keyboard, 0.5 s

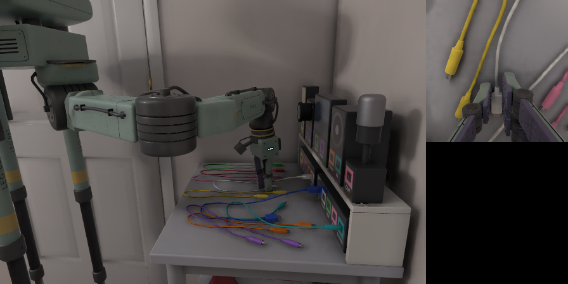R 143 331 739, 8 100 3, -28 -1 96, 12. Base. Camera 350, -1 26 97, 100 4 0

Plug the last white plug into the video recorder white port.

> a17 r10 s5 x12
